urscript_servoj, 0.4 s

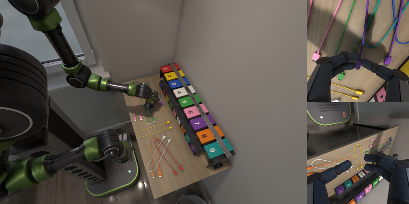R joints -4 -46 136 -9 -79 -77, 231 -156 176, 24 53 -81, 0 84 54, 25, tips 0 -22 130, 12 21 130, -12 21 130. L joints -23 -6 87 -33 -53 -125, 448 114 29, 0 0 -100, 95 31 0, 6, tips 0 15 128, 12 -5 130, -12 -12 130. Torso joints 782. Base. Camera 260 -436 910, 20 54 -82, 95 -33 1
servoj([-0.0696, -0.8112, 2.3706, -0.1514, -1.3812, -1.3394]) # right
rq_move(204) # right
set_thumb([0.000, -0.022, 0.130]) # right
set_index([0.012, 0.021, 0.130]) # right
set_middle([-0.012, 0.021, 0.130]) # right
servoj([-0.4083, -0.1132, 1.5158, -0.5693, -0.9231, -2.1808]) # left
rq_move(243) # left
set_thumb([0.000, 0.015, 0.128]) # left
set_index([0.012, -0.005, 0.130]) # left
set_middle([-0.012, -0.012, 0.130]) # left
set_torso([0.782])
set_base([0.000, 0.000, 0.0000])

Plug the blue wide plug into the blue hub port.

rq_move(203) # right
servoj([-0.4017, -0.3943, 1.7482, -0.3938, -0.7389, -2.5173]) # left
rq_move(255) # left
set_thumb([0.000, 0.012, 0.127]) # left
set_index([0.012, -0.001, 0.129]) # left
set_middle([-0.012, -0.010, 0.129]) # left
